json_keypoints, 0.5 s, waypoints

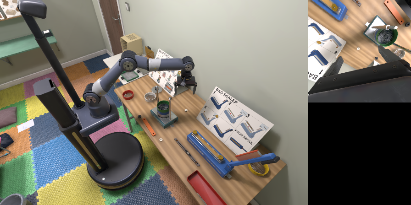R 582 -331 293, 0 0 -100, -80 60 0, 110. Base. Camera 0 -920 1051, 34 60 -72, 83 -55 -6
{"arm": {"points": [582.3, -331.0, 412.9, 633.6, -370.7, 292.9, 529.9, -292.2, 293.0]}, "base": [0.0, 0.0, 0.000]}

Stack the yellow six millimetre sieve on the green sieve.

{"arm": {"points": [582.7, -332.0, 412.6, 633.9, -371.5, 292.4, 530.2, -293.0, 292.8]}, "base": [35.6, -120.4, -0.002]}
